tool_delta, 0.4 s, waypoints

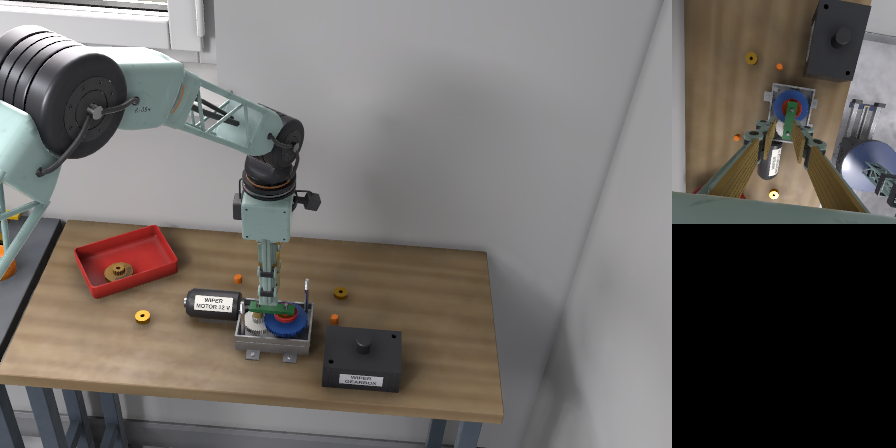R -68 1121 1118, 0 100 0, -5 0 -100, 33. Camera 1237, 3 65 76, 100 -5 0

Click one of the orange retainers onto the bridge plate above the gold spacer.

R437401526500500483498
